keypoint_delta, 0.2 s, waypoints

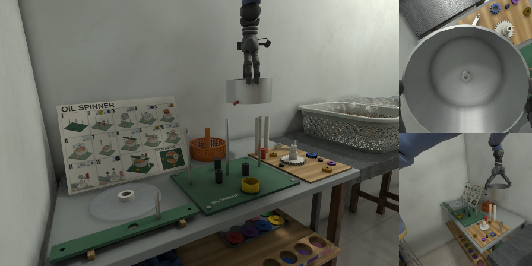R 208 38 994, 0 100 2, -6 2 -100, 152, tips 0 -105 168, 15 103 169, -15 103 170. Base. Camera 353, -1 25 97, 100 4 0

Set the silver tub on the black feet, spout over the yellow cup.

R451500400424500488572500512t500515507i500488506m500488506 B500500500
